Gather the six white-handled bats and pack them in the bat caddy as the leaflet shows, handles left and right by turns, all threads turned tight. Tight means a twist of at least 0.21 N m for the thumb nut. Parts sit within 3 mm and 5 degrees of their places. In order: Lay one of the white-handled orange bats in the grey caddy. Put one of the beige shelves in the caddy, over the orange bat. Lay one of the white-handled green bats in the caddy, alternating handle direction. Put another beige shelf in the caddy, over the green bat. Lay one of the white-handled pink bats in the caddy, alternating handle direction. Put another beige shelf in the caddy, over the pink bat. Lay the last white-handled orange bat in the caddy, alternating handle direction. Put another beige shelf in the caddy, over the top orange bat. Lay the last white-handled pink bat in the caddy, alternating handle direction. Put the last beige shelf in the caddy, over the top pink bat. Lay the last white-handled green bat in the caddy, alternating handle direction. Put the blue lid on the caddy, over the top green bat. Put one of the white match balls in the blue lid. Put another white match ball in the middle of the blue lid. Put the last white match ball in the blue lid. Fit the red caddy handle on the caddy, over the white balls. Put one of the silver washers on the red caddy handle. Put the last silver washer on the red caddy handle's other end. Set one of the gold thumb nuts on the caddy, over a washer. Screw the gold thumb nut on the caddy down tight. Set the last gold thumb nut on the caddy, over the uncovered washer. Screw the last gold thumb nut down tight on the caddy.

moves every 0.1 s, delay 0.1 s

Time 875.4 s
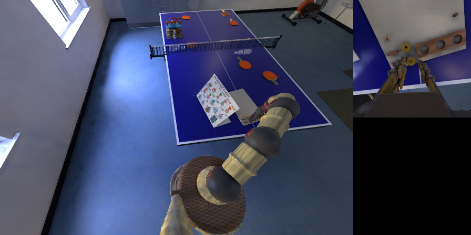C561 R679749383500600499600500504036e619615323 E497560

hold
R498500499
R497501499501500500500
R497502498
R498502498
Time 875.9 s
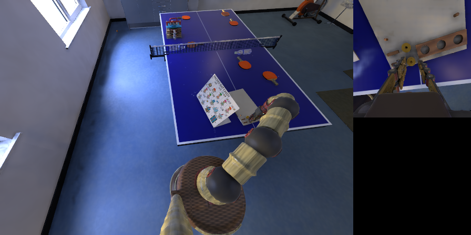C561 R678750383500600500600500504036e619615323 E497560

R498503499
R498503499
R498503499
R499503499
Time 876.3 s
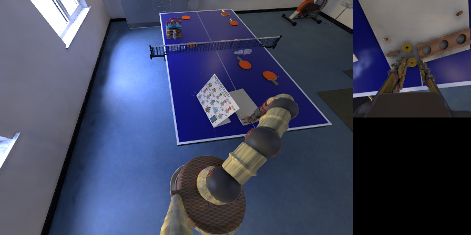C561 R678752383500600500600500504036e619617323 E497560

R499503499
R499501499
R499500499
R499499499500499500465
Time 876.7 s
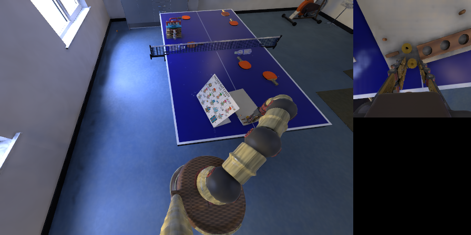C561 R678754383500600500600500504036e620618323 E497560

hold
hold
hold
hold
